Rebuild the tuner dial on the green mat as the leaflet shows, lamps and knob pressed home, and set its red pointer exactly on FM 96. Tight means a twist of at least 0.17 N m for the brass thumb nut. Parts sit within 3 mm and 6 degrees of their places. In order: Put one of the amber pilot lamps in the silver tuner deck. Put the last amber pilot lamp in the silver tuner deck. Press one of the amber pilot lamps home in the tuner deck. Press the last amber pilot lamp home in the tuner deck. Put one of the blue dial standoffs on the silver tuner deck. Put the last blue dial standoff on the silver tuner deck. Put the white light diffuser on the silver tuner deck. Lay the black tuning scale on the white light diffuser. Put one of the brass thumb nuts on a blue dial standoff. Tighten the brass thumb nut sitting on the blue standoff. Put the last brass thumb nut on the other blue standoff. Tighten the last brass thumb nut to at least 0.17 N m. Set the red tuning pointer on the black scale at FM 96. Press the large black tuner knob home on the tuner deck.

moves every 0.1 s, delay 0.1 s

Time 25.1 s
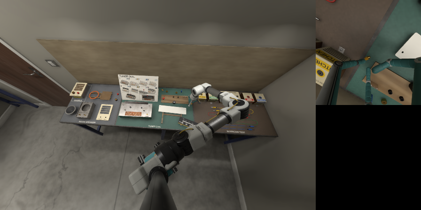C562 R595765396510599514401509506022t500483699i514508646m485509700e619645316 E465562

hold
R502502496
R504506493
R506511492
R506514492501500500500
R504513494
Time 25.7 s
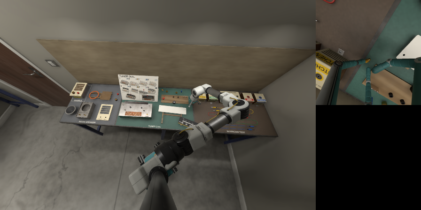C562 R597769394509599514401509506022t500483699i514508646m485509700e619645316 E465562

R501509496
hold
R499501498
hold
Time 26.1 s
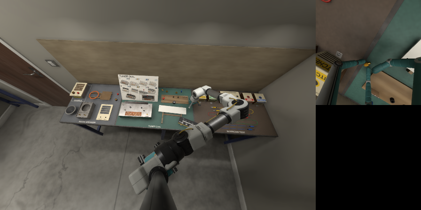C562 R597771394509598515401509506022t500483699i514508646m485509700e619645317 E465562

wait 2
Rt500502501m502499500
hold
Rt500503500m502499500
Rt500504499m503499500
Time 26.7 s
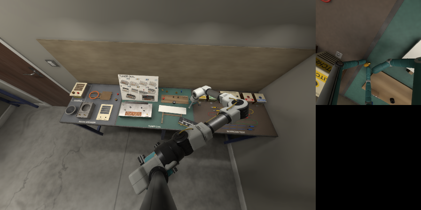C562 R597771394509598515401509506019t500485700i514508646m486508700e619645317 E465562

Rt500504499m503499500
Rt500503500m503498500
Rt500502500m503498500
Rt500503500m503497500
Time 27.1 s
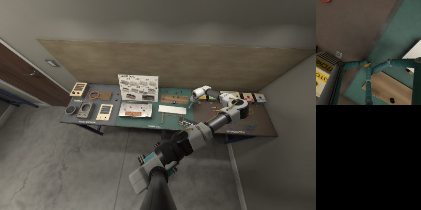C562 R597771394509598515401509506016t500488700i514508646m489507700e619645317 E465562

Rt500504499
Rm503496499
Rt500504499m504495498
Rm503495498
